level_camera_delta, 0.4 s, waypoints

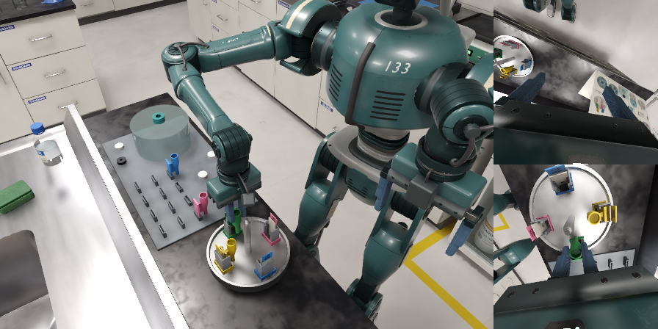R -43 677 573, 0 100 0, -83 0 -56, 21. L 248 472 375, 0 100 0, 68 0 -73, 110. Base. Camera 797, -2 67 74, 100 3 0

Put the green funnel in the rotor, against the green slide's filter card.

R500510500500498500479 L500500500 B500500500
